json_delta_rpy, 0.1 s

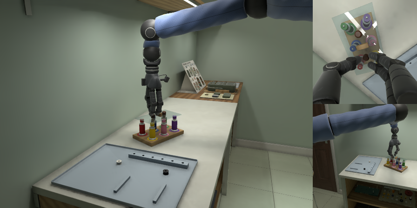R 810 -660 142, 1 -2 -100, -69 72 -2, 18, tips 0 -21 176, 15 19 177, -15 19 178. Base. Camera 408 299 450, 36 -90 -26, -93 -37 -1

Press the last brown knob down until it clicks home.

{"arm": {"position": {"x": -4.0, "y": 4.6, "z": 2.8}}}
